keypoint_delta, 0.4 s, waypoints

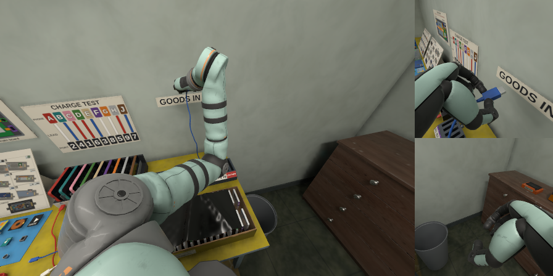R 454 448 -21, -40 82 40, 71 0 70, 14, tips 14 21 91, 14 58 92, 6 37 62. L -85 179 528, 2 65 76, 100 1 -3, 5, tips 16 -26 91, 16 -50 92, 5 -38 52. Base. Head 43 35. Camera 1462, -2 61 79, 100 4 0

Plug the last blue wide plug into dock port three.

R500500500t500500500i500501500m500500500 L500501500494500501505500500t500491496i501509495m500500500 B500500500
